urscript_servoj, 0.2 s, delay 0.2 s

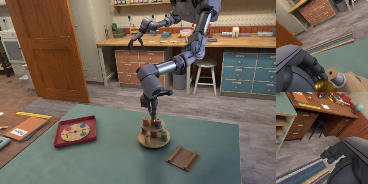R joints -33 53 139 18 -62 43, 350 -361 276, 0 0 -100, 100 0 0, 96, tips 15 -12 123, 26 105 124, 5 106 125, -16 106 122, -40 102 103. L joints 34 35 51 63 -105 -111, 467 490 181, 1 0 -100, 7 100 0, 25, tips 15 -28 124, 22 -68 125, 5 -68 124, -12 -43 56, -28 -40 51. Torso joints 631. Base. Camera 692 1377 763, -16 -88 -45, -97 22 -9
servoj([-0.5809, 0.9231, 2.4176, 0.3081, -1.0803, 0.7441]) # right
rq_move(0) # right
set_thumb([0.015, -0.012, 0.123]) # right
set_index([0.026, 0.105, 0.124]) # right
set_middle([0.005, 0.106, 0.125]) # right
set_ring([-0.016, 0.106, 0.122]) # right
set_little([-0.040, 0.102, 0.103]) # right
servoj([0.5963, 0.6087, 0.8863, 1.0922, -1.8290, -1.9371]) # left
rq_move(190) # left
set_thumb([0.015, -0.028, 0.124]) # left
set_index([0.022, -0.068, 0.125]) # left
set_middle([0.005, -0.068, 0.124]) # left
set_ring([-0.012, -0.043, 0.056]) # left
set_little([-0.028, -0.040, 0.051]) # left
set_torso([0.631])
set_base([0.000, 0.000, 0.0000])

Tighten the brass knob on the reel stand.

servoj([-0.5806, 0.9271, 2.4169, 0.3111, -1.0785, 0.7471]) # right
servoj([0.7668, 0.5274, 0.6423, 0.8477, -1.9310, -2.2731]) # left
rq_move(229) # left
set_thumb([0.015, -0.045, 0.119]) # left
set_index([0.021, -0.058, 0.122]) # left
set_middle([0.005, -0.059, 0.122]) # left
set_base([0.000, 0.000, -0.0001])
